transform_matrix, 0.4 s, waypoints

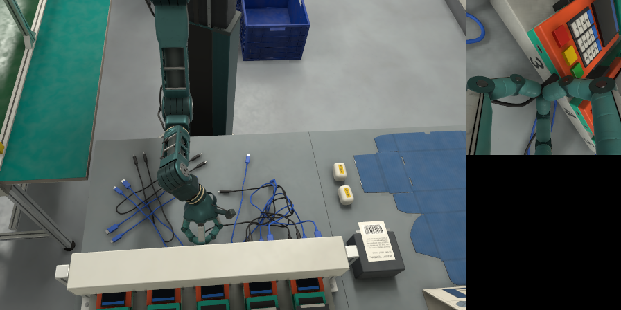R 536 270 48, 56 26 -79, 73 -62 31, 4, tips 0 -12 136, 7 4 131, -8 5 137. Base. Camera 838 427 1086, -50 -15 -85, -35 94 4
matrix: 0.403 0.726 0.558 0.536 0.743 -0.615 0.264 0.270 0.534 0.308 -0.787 0.048; gripper: 0.004; thumb: 0.000 -0.012 0.136; index: 0.007 0.004 0.131; middle: -0.008 0.005 0.137
base: 0.000 0.000 0.000

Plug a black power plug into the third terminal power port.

matrix: 0.395 0.722 0.568 0.532 0.740 -0.617 0.269 0.268 0.545 0.314 -0.778 0.050; gripper: 0.000; thumb: 0.000 -0.004 0.131; index: 0.004 0.002 0.130; middle: 0.005 -0.002 0.128
